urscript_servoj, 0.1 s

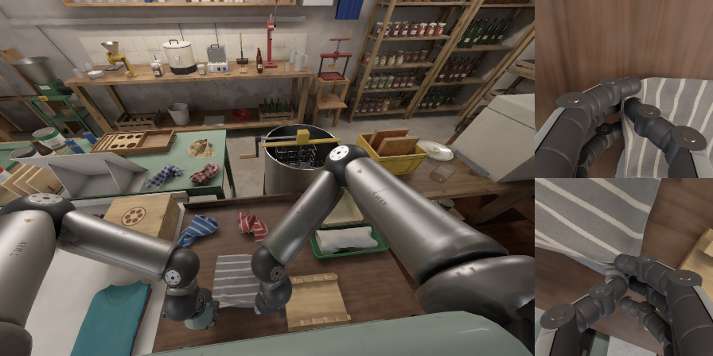R joints 82 2 -128 126 -59 -32 -93, 239 -21 67, 3 7 -100, 50 -86 -5, 0, tips 0 -6 143, 23 1 144, 0 11 148, -23 1 144. L joints 75 34 -125 137 -66 -41 8, 236 169 71, 3 -1 -100, 100 0 3, 0, tips 0 9 146, 23 5 144, 0 -9 148, -23 1 145. Torso joints 851. Base. Camera 134 -8 778, 68 -8 -73, -11 -99 0
servoj([1.4311, 0.0414, -2.2264, 2.1952, -1.0317, -0.5554, -1.6159]) # right
rq_move(255) # right
set_thumb([0.000, -0.006, 0.143]) # right
set_index([0.023, 0.001, 0.144]) # right
set_middle([0.000, 0.011, 0.148]) # right
set_ring([-0.023, 0.001, 0.144]) # right
servoj([1.3157, 0.5985, -2.1891, 2.3841, -1.1522, -0.7181, 0.1339]) # left
rq_move(254) # left
set_thumb([0.000, 0.009, 0.146]) # left
set_index([0.023, 0.005, 0.144]) # left
set_middle([0.000, -0.009, 0.148]) # left
set_ring([-0.023, 0.001, 0.145]) # left
set_torso([0.851])
set_base([0.000, 0.000, 0.0000])

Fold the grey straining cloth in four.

servoj([1.4572, 0.1533, -2.2109, 2.2203, -0.9375, -0.5247, -1.7548]) # right
set_thumb([0.000, 0.000, 0.140]) # right
set_index([0.023, 0.002, 0.144]) # right
set_middle([0.000, 0.002, 0.144]) # right
set_ring([-0.023, 0.002, 0.145]) # right
servoj([1.3591, 0.6147, -2.1563, 2.3763, -1.1630, -0.6069, 0.1111]) # left
rq_move(255) # left
set_thumb([0.000, -0.004, 0.140]) # left
set_index([0.023, 0.006, 0.144]) # left
set_middle([0.000, 0.003, 0.144]) # left
set_ring([-0.023, 0.004, 0.144]) # left
set_base([0.000, 0.000, -0.0002])
